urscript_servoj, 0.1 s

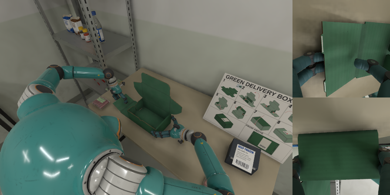R joints 39 56 -51 95 -44 42 -2, 421 -85 828, 6 94 -34, -100 6 0, 126, tips 0 -84 140, 12 72 147, -12 74 145. L joints 53 70 -57 99 -90 64 -58, 441 268 791, 0 -31 -95, -6 -95 31, 46, tips 0 32 130, 12 -31 130, -12 -31 131. Torso joints 471. Base. Camera -14 -390 1573, 53 49 -70, 63 -78 -7
servoj([0.6858, 0.9828, -0.8949, 1.6595, -0.7659, 0.7309, -0.0326]) # right
rq_move(0) # right
set_thumb([0.000, -0.084, 0.140]) # right
set_index([0.012, 0.072, 0.147]) # right
set_middle([-0.012, 0.074, 0.145]) # right
servoj([0.9295, 1.2180, -1.0009, 1.7321, -1.5696, 1.1204, -1.0081]) # left
rq_move(162) # left
set_thumb([0.000, 0.032, 0.130]) # left
set_index([0.012, -0.031, 0.130]) # left
set_middle([-0.012, -0.031, 0.131]) # left
set_torso([0.471])
set_base([0.000, 0.000, 0.0000])

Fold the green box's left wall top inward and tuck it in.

servoj([0.6863, 0.9858, -0.8927, 1.6649, -0.7679, 0.7242, -0.0312]) # right
rq_move(2) # right
set_thumb([0.000, -0.061, 0.148]) # right
set_index([0.012, 0.047, 0.153]) # right
set_middle([-0.012, 0.058, 0.150]) # right
servoj([0.9167, 1.2456, -0.9900, 1.7640, -1.4991, 1.0536, -1.0400]) # left
set_index([0.012, -0.031, 0.131]) # left
set_torso([0.470])
set_base([0.000, 0.000, -0.0001])
